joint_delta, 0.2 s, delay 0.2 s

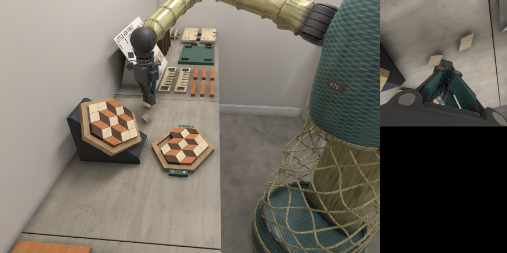R joints 116 62 53 108 98 74 -74, 695 -396 88, 0 0 -100, -91 -41 0, 0. Torso joints 601. Base. Camera 900 472 584, -33 -74 -58, -92 40 0

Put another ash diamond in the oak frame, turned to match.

R505531491489494506421545 B500500500
